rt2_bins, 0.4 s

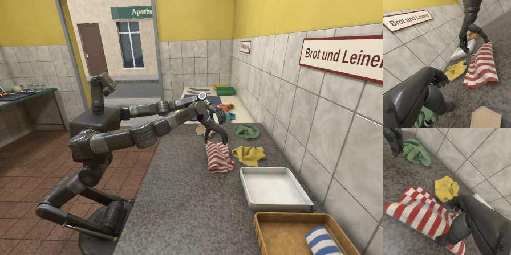R 706 -85 102, -3 0 -100, 100 2 -3, 84, tips 15 -3 124, 21 96 126, 4 96 125, -13 96 122, -28 97 106. L 758 159 107, 23 -37 -90, -48 76 -44, 49, tips 15 -15 124, 21 -79 125, 4 -79 126, -12 -80 121, -28 -82 109. Base. Camera 564 -1005 604, 1 91 -41, 100 -3 -3

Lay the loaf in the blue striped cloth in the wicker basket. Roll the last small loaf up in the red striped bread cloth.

0 126 147 111 127 134 126 34 128 128 128 128 128 128 128 128 128 128 128 128 128 128 128 128 128 128 128 128 128 123 128 128 128 128 128 128 128 128 128 128 128 128 128 128 128 128 128 128
